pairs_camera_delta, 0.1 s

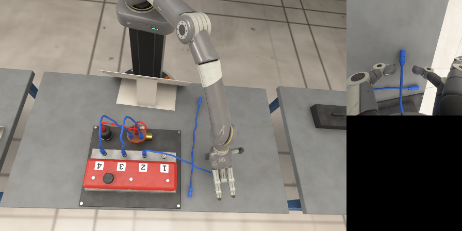R 209 260 999, 8 69 71, 12 70 -70, 37, tips 0 -31 158, 30 123 159, 0 29 160, -30 125 157. Base. Camera 1055, 11 -42 -90

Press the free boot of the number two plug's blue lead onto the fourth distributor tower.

position x=+0 y=+2 z=+2 rotation rx=-0.2 ry=+0.4 rz=+0.1 grip=-1 thumb thumb_x=+0 thumb_y=+0 thumb_z=+0 index index_x=+0 index_y=+3 index_z=-2 middle middle_x=+0 middle_y=+0 middle_z=+0 ring ring_x=+0 ring_y=+0 ring_z=+0 | base forward=+0 left=+0 turn_left=+0.0
